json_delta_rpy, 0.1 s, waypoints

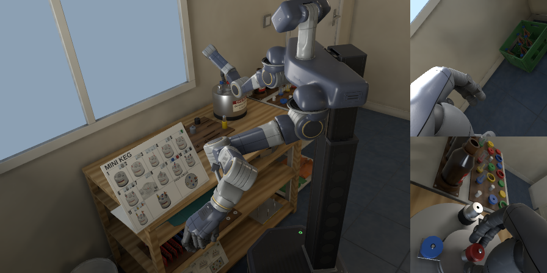R 247 -734 216, 0 0 -100, -93 -38 0, 26, tips 15 25 124, 24 65 126, 6 66 125, -10 43 56, -22 42 51. L 445 501 258, 0 0 -100, -95 -33 0, 45, tips 15 -17 124, 24 -76 126, 7 -77 125, -10 -40 66, -21 -39 60. Base. Camera 406 1125 979, 1 -85 -52, -100 4 -8

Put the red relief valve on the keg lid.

{"right": {"position": {"x": -0.1, "y": 0.6, "z": 0.9}, "rotation": {"roll": 0.1, "pitch": 0.0, "yaw": 25.5}, "grip": 0.31, "thumb": {"thumb_x": 0.0, "thumb_y": -1.0, "thumb_z": 0.0}, "index": {"index_x": 0.0, "index_y": 3.6, "index_z": 0.0}, "middle": {"middle_x": 0.0, "middle_y": 3.3, "middle_z": 0.0}, "ring": {"ring_x": 0.0, "ring_y": -1.7, "ring_z": 3.8}, "little": {"little_x": 1.0, "little_y": -3.0, "little_z": 4.0}}, "left": {"position": {"x": 0.0, "y": 0.1, "z": 0.0}, "rotation": {"roll": -0.1, "pitch": 0.0, "yaw": 0.0}, "grip": 0.47, "thumb": {"thumb_x": 0.1, "thumb_y": -0.1, "thumb_z": 0.0}, "index": {"index_x": -0.1, "index_y": 0.3, "index_z": 0.0}, "ring": {"ring_x": -0.1, "ring_y": -0.1, "ring_z": -0.7}, "little": {"little_x": 0.3, "little_y": 0.0, "little_z": 0.1}}, "base": {"forward": -0.1, "left": 0.0, "turn_left": -0.1}}
